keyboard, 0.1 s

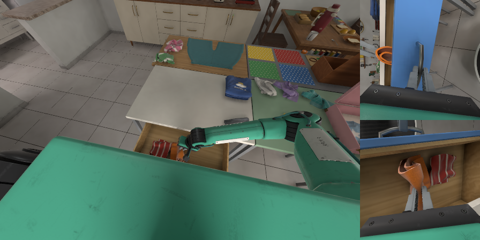R 13 700 236, -34 94 8, -92 -35 20, 11. L -32 783 86, 32 46 82, -15 89 -44, 12. Base. Head 12 58. Camera 1502, 0 85 53, 100 0 0

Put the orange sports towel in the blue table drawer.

R> d5 f4 s1 j1 x5 L> x12
